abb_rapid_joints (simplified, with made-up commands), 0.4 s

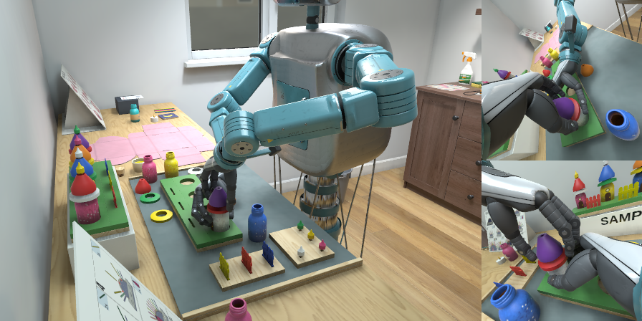R joints 61 -9 -90 65 -6 -30 139, 492 273 60, 0 87 -50, 100 0 1, 37, tips 17 21 124, 22 72 125, 4 73 125. L joints 95 63 -101 92 123 -54 -64, 488 275 108, 1 -3 -100, -19 98 -3, 59, tips 16 -10 125, 21 -83 126, 4 -84 125. Torso joints 285. Base. Camera 753 1012 520, -37 -85 -37, -92 40 -1
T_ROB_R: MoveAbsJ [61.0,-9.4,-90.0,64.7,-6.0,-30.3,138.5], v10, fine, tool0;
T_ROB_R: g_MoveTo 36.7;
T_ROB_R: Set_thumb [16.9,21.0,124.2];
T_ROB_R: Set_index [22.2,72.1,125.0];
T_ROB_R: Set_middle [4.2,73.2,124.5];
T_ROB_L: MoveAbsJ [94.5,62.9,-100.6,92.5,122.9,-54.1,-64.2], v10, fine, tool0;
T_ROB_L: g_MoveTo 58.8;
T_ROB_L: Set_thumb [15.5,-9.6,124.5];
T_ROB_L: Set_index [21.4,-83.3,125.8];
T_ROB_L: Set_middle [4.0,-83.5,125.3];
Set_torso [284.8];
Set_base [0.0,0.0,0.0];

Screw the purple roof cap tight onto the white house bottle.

T_ROB_R: MoveAbsJ [60.7,-9.8,-90.1,63.8,-6.0,-30.0,138.6], v10, fine, tool0;
T_ROB_R: g_MoveTo 21.6;
T_ROB_R: Set_thumb [18.2,52.5,114.8];
T_ROB_R: Set_index [20.7,51.5,119.0];
T_ROB_R: Set_middle [4.1,63.8,122.3];
T_ROB_L: MoveAbsJ [103.9,70.1,-113.1,111.3,87.2,-33.5,-4.1], v200, fine, tool0;
T_ROB_L: g_MoveTo 58.9;
T_ROB_L: Set_thumb [15.5,-9.5,124.6];
T_ROB_L: Set_index [21.4,-83.4,125.8];
T_ROB_L: Set_middle [4.1,-83.5,126.0];
